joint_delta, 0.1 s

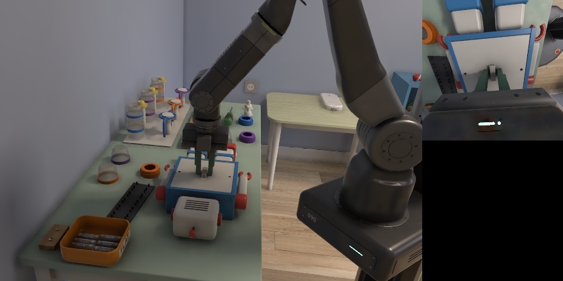R joints 39 38 105 0 38 -90, 337 -304 91, 0 0 -100, -78 63 0, 20. Torso joints 430. Base. Camera 776 386 585, -49 -75 -45, -85 53 4

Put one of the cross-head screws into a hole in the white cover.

R496481488500531519500 B500500500
